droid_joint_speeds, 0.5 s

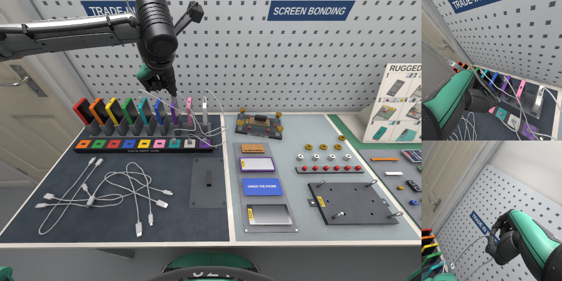R joints 125 20 -85 87 74 -46 46, 532 140 506, 43 38 -82, 62 53 57, 0, tips 18 38 106, 19 52 108, 6 45 64, -10 42 58, -22 41 52. L joints 110 39 -95 110 63 -97 123, 531 117 248, 22 -18 -96, -65 -76 -1, 0, tips 15 -38 125, 16 -53 126, 6 -43 75, -10 -40 66, -21 -39 60. Torso joints 285. Base. Head 0 43. Camera 118 0 489, 67 0 -74, 0 -100 0

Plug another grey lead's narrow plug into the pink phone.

[0.00, 0.00, 0.00, 0.00, 0.00, 0.00, 0.00, 1.00, 0.000, 0.000, 0.000, 0.000, 0.000, 0.000, 0.000, 0.000, 0.000, 0.000, 0.000, 0.000, 0.000, 0.000, 0.000, 0.00, 0.00, 0.00, 0.00, 0.00, 0.00, 0.00, 1.00, 0.001, -0.008, -0.004, 0.002, 0.011, -0.003, 0.000, 0.000, -0.008, 0.000, -0.001, -0.009, 0.001, 0.000, -0.009, 0.000, 0.000, 0.000, 0.000, 0.00, 0.00]
